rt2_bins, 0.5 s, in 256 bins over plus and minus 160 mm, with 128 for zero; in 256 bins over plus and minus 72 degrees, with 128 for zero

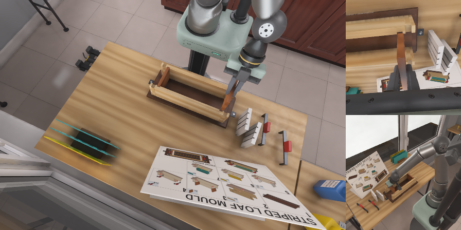R 383 222 164, 38 0 -92, 0 100 0, 11. Base. Camera 721 140 701, -31 -12 -94, -40 92 1

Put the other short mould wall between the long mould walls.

0 129 127 114 128 128 128 254 128 128 128
